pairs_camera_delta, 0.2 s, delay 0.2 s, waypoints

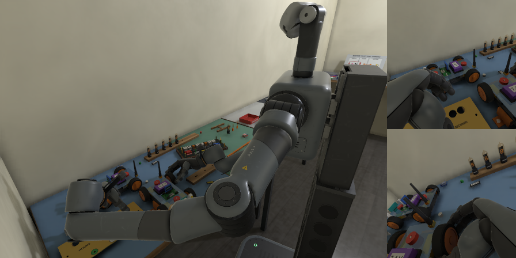R -93 219 942, -60 70 -38, -63 -13 76, 52, tips 16 13 123, 27 82 125, 6 81 124, -14 43 56. L -246 245 705, 38 66 65, 67 29 -69, 68, tips 17 -4 124, 27 -89 124, 6 -88 124, -13 -40 66. Base. Camera 632, -4 -91 -42

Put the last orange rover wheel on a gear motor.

R: position x=-4 y=+2 z=-4 rotation rx=+0.0 ry=-0.5 rz=-0.2 grip=-15 thumb thumb_x=+3 thumb_y=+28 thumb_z=-5 index index_x=-1 index_y=-15 index_z=-2 middle middle_x=+0 middle_y=-14 middle_z=-3 ring ring_x=+0 ring_y=+0 ring_z=+1 | L: position x=+0 y=+1 z=+1 grip=+1 thumb thumb_x=+0 thumb_y=+0 thumb_z=+0 index index_x=+0 index_y=+0 index_z=+0 middle middle_x=+0 middle_y=+0 middle_z=+0 ring ring_x=+0 ring_y=+0 ring_z=+0 | base forward=+0 left=+0 turn_left=+0.0
